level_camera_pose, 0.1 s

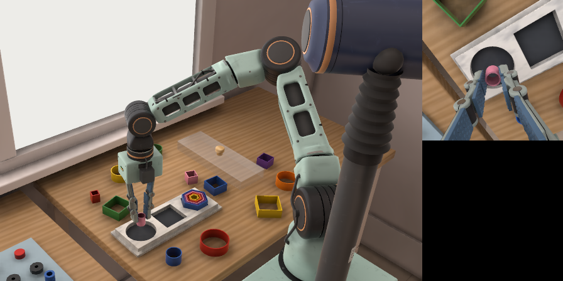R -126 890 1070, 0 100 0, 87 0 49, 22. Base. Camera 970, 3 52 85, 100 -7 0
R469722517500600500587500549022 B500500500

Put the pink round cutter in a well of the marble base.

R469723517500600500587500549018
